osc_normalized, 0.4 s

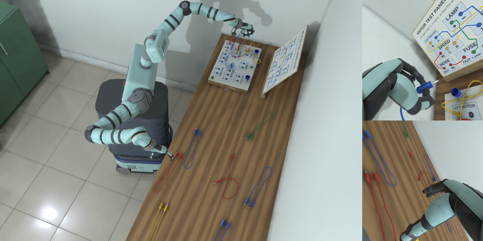R 244 -551 191, -1 -15 -99, 100 -1 -1, 81, tips 13 -10 103, 18 89 104, 3 90 105. L 735 369 223, 29 13 -95, -93 -18 -31, 3, tips 15 -26 90, 17 -44 92, 5 -38 52. Base. Camera 404 -1314 1621, -4 57 -82, 100 6 -1

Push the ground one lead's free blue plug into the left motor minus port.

[0.000, 0.000, 0.000, 0.000, 0.000, 0.000, -1.00, 0.000, 0.000, 0.000, 0.000, 0.000, 0.000, 0.000, 0.000, 0.000, 0.094, 0.091, -0.263, 0.529, 0.170, -0.216, 1.00, 0.011, -0.059, -0.040, 0.010, 0.040, -0.042, 0.000, 0.000, 0.007, 0.000, 0.000, 0.000]
